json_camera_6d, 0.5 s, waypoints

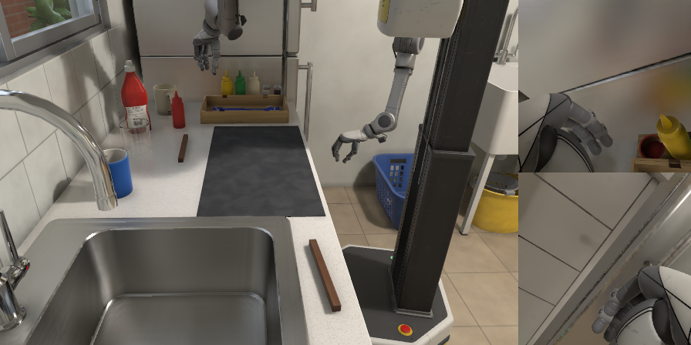R 345 -58 1666, -26 83 50, -95 -31 2, 15, tips 16 35 135, 25 66 135, 7 66 135, -11 66 131. L -171 -361 1371, -1 87 49, 59 40 -70, 53, tips 13 -16 134, 26 -86 136, 7 -85 136, -11 -44 71. Base. Camera 1400, 0 -88 -47
{"right": {"position": [0.345, -0.058, 1.666], "rotation": [-0.175, 0.469, -0.866, -0.950, -0.312, 0.023], "gripper": 0.015, "thumb": [0.016, 0.035, 0.135], "index": [0.025, 0.066, 0.135], "middle": [0.007, 0.066, 0.135], "ring": [-0.011, 0.066, 0.131]}, "left": {"position": [-0.171, -0.361, 1.371], "rotation": [0.806, -0.286, 0.518, 0.592, 0.398, -0.701], "gripper": 0.053, "thumb": [0.013, -0.016, 0.134], "index": [0.026, -0.086, 0.136], "middle": [0.007, -0.085, 0.136], "ring": [-0.011, -0.044, 0.071]}, "base": [0.000, 0.000, 0.000]}

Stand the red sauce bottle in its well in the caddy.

{"right": {"position": [0.345, -0.057, 1.666], "rotation": [-0.175, 0.470, -0.865, -0.950, -0.312, 0.023], "gripper": 0.015, "thumb": [0.016, 0.035, 0.134], "index": [0.025, 0.066, 0.135], "middle": [0.006, 0.066, 0.135], "ring": [-0.011, 0.065, 0.131]}, "left": {"position": [-0.263, -0.283, 1.241], "rotation": [0.807, -0.277, 0.522, 0.591, 0.386, -0.708], "gripper": 0.054, "thumb": [0.013, -0.016, 0.134], "index": [0.026, -0.086, 0.136], "middle": [0.007, -0.086, 0.136], "ring": [-0.011, -0.044, 0.072]}, "base": [0.000, 0.000, 0.000]}
